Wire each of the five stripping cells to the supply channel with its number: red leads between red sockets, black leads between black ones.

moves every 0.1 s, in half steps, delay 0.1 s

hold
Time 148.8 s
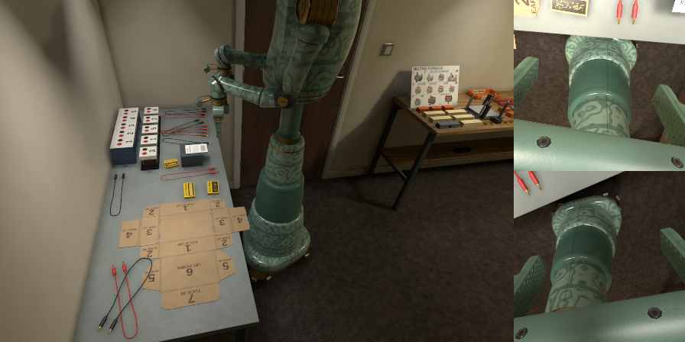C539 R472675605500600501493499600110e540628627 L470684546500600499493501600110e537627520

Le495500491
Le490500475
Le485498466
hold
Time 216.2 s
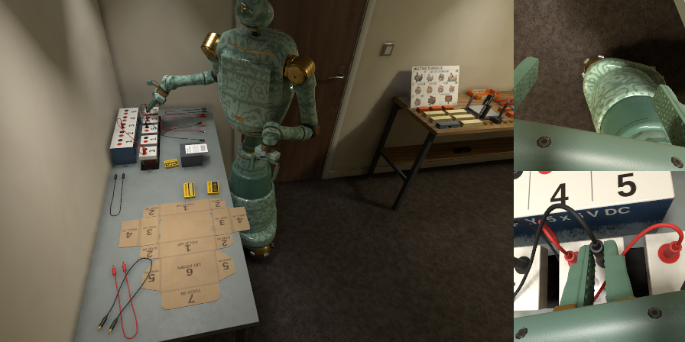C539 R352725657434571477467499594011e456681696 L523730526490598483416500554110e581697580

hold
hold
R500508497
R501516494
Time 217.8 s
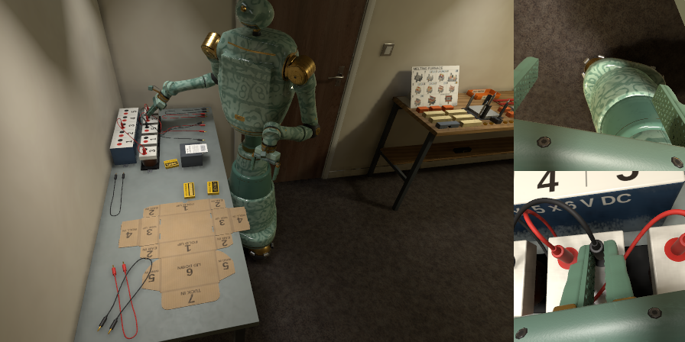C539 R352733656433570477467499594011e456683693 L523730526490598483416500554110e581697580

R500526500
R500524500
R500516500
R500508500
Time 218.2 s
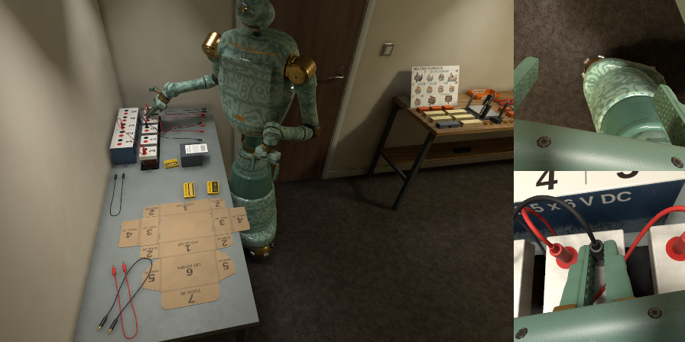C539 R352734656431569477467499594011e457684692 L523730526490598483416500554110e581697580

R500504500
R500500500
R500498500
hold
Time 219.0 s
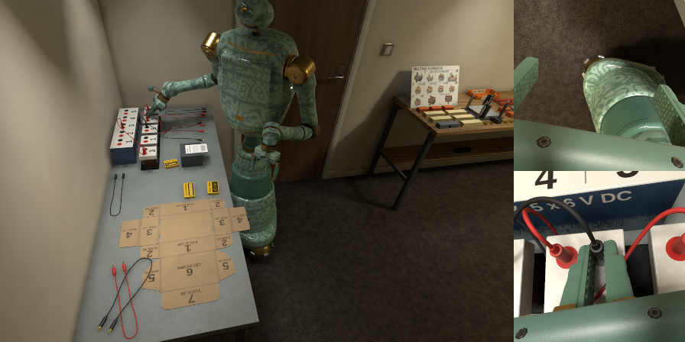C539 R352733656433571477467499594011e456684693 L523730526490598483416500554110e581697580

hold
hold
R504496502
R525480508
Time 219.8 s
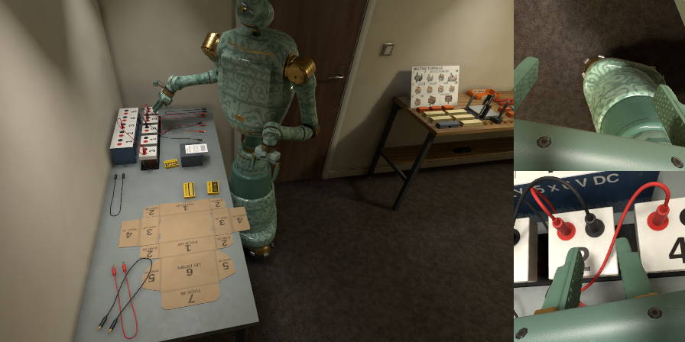C539 R365724663441579483469497595032e464676700 L523730526490598483416500554110e581697580

R542484561539512456500
R540498565547516457500
R548506566550518460500e447480514
R563516568547522459500
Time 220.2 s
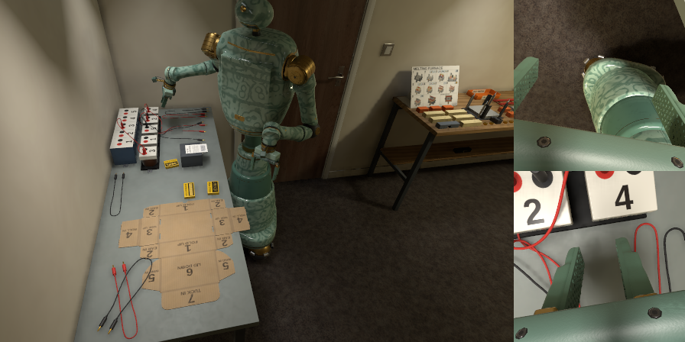C539 R373723675463592510475479594032e456669706 L523730526490598483416500554110e581697580

R572524570542526456500
R581532571529530450500
R583532567514532447500
R582530557496530444500
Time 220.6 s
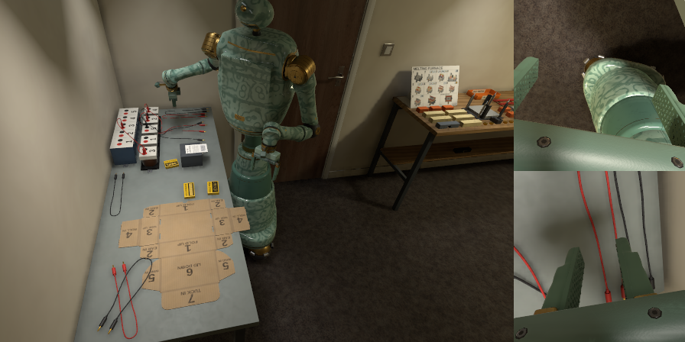C539 R388728689498593537483463591032e450667708 L523730526490598483416500554110e581697580

R580528551483528444500
R573526546473524445500e489486509
R572526545470520444500e487494503
R573540546472516446500
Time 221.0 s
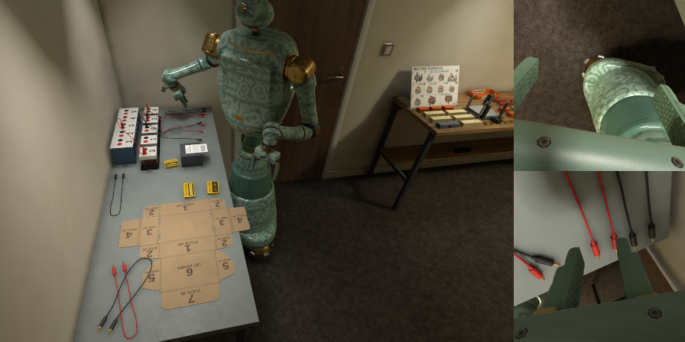C539 R404734699540589521489482598032e448663710 L523730526490598483416500554110e581697580

R573550549475512450500
R560548542484508461500
R542536530494504474500
R521520516
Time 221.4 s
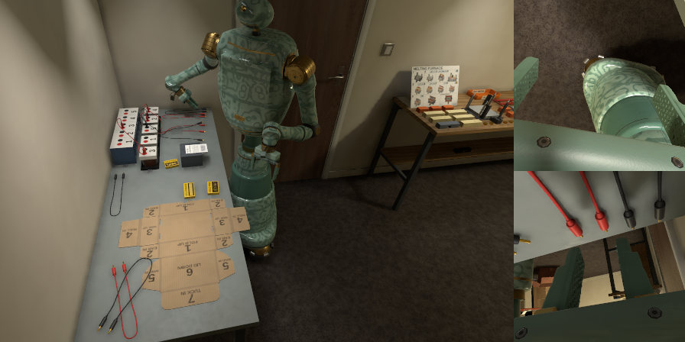C539 R418744708568573504494500600032e443666707 L523730526490598483416500554110e581697580

hold
hold
hold
hold
hold
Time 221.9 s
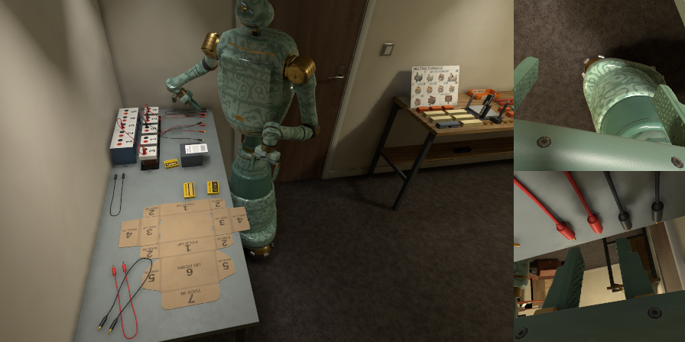C539 R419746710570571504494500600032e442668706 L523730526490598483416500554110e581697580

R498500501
hold
hold
hold
R517514499499496498490
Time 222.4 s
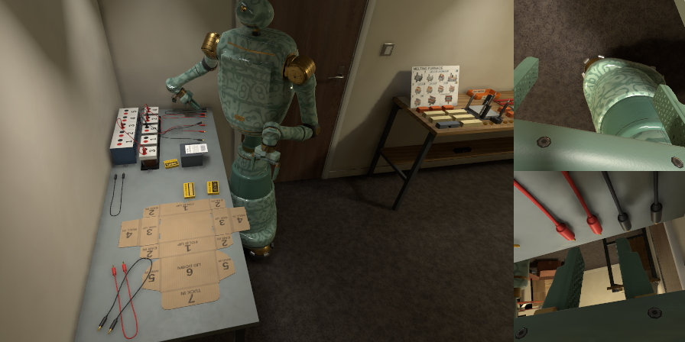C539 R419746710570571504494500600032e442668706 L523730526490598483416500554110e581697580

R532530498500492497500
R534540498499492498500e522532480
R524542498500494500500e517532476
R513532500e508524481
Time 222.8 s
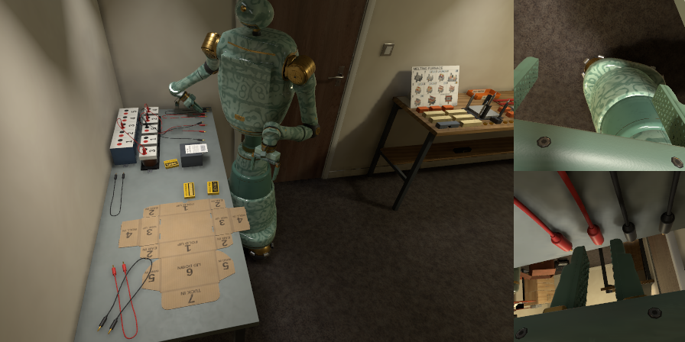C539 R425752710571570507490501599022e445671704 L523730526490598483416500554110e581697580

R504520499
R500510500
hold
hold
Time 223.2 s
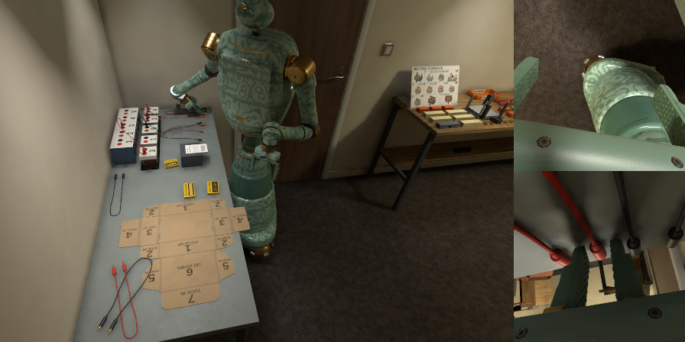C539 R426755710571570508489500599022e445675701 L523730526490598483416500554110e581697580

hold
R500502500498500501478
hold
hold
hold
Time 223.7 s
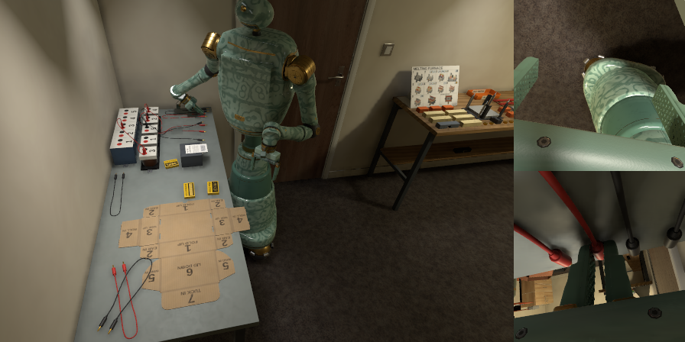C539 R426755710571570508489500599011e445675701 L523730526490598483416500554110e581697580

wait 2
R495472491500500503500
R486444480498500510500
R465436451497500528500
R445446419495502545500e546478519
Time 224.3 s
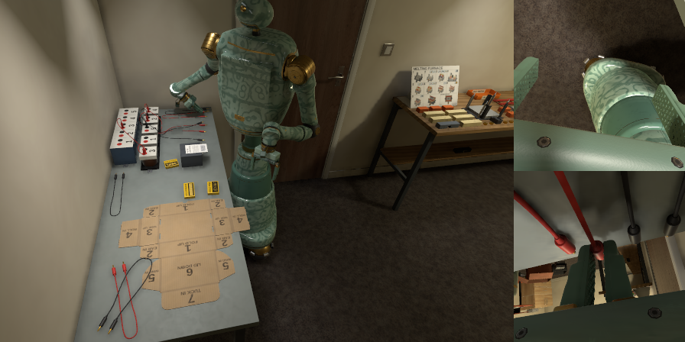C539 R424750708568573509488500599011e448671705 L523730526490598483416500554110e581697580

R431452399494502556500e551500503
R424456394492502560500e548516489
R422458394491500562500e544528478
R421456396492500563500e539538466
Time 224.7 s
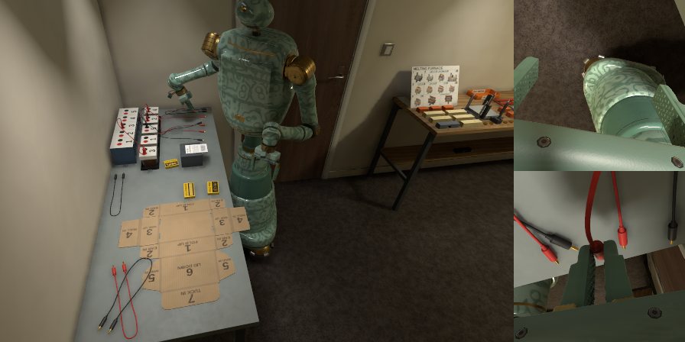C539 R411740689537593505489499599011e458669706 L523730526490598483416500554110e581697580

R423456395493500562500e536546455
R423454395493500562500e528552446
R422452394492500563500
R422450394492500563500
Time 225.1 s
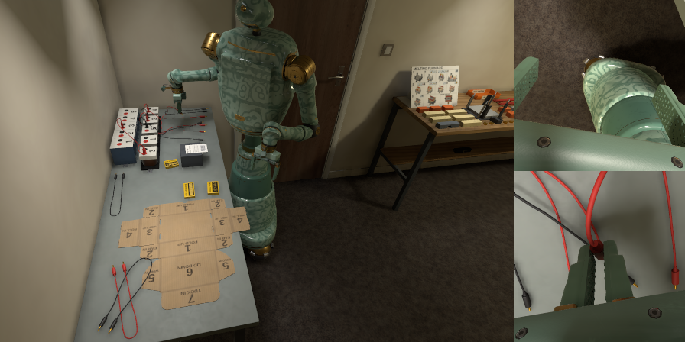C539 R395731668494600501489498599011e464678698 L523730526490598483416500554110e581697580

R422450394494500559500
R422456394494500553500
R419470391494500543500
R422486391495500535500
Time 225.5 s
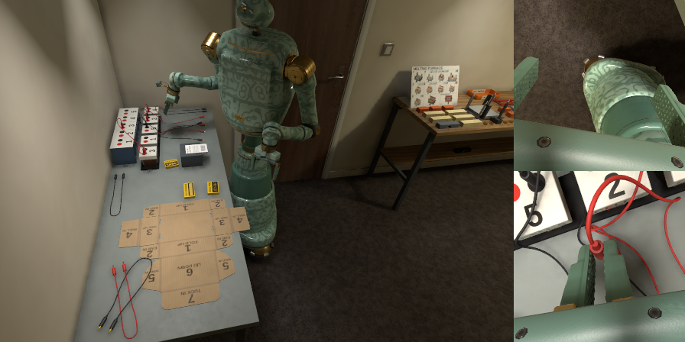C539 R379721646453588497490498599011e464689684 L523730526490598483416500554110e581697580

R423506395497500531500
R430522405497498528500e456522448
R456536436498498520500e471510474
R479542468499498511500
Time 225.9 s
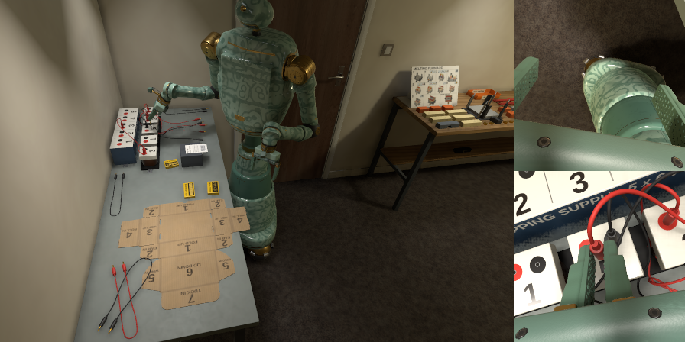C539 R363721624435575495491499600011e455696670 L523730526490598483416500554110e581697580

R495530491
hold
R503502500500500500500
hold
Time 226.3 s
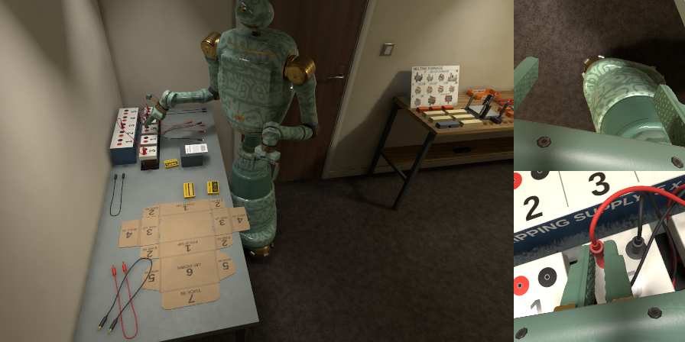C539 R360727620431572494490499599011e453697669 L523730526490598483416500554110e581697580

hold
R500506503
R498512504
R498514504
